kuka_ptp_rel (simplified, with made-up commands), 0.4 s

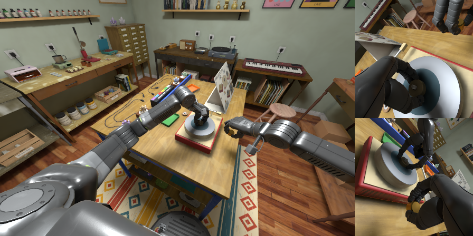R joints 75 47 -84 108 58 -38 11, 502 -87 127, 32 9 -94, 53 81 26, 18, tips 14 30 124, 23 59 123, 5 67 125, -10 43 56, -22 41 51. L joints 55 23 -45 89 48 -78 9, 543 71 114, 0 0 -100, -81 58 0, 30, tips 15 -24 124, 23 -69 125, 6 -69 126, -10 -43 56, -22 -41 51. Torso joints 328. Base. Camera 59 28 578, 69 25 -68, 34 -94 0

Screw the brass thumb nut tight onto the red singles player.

R: PTP_REL {A1 0.01, A2 -0.03, A3 -0.01, A4 -0.09, A5 0.08, A6 0.03, A7 -0.08}
R: GRIP(2.6)
L: PTP_REL {A1 0.03, A2 -0.03, A3 -0.01, A4 -0.11, A5 0.02, A6 0.03, A7 -0.04}
L: GRIP(43.9)
L: SET_thumb({thumb_x -0.5, thumb_y 18.7, thumb_z 2.8})
L: SET_index({index_x 1.0, index_y -13.4, index_z 1.7})
L: SET_middle({middle_x 0.0, middle_y -13.6, middle_z 2.2})
L: SET_ring({ring_x 0.4, ring_y 1.5, ring_z 2.8})
L: SET_little({little_x -0.5, little_y 1.0, little_z 2.1})
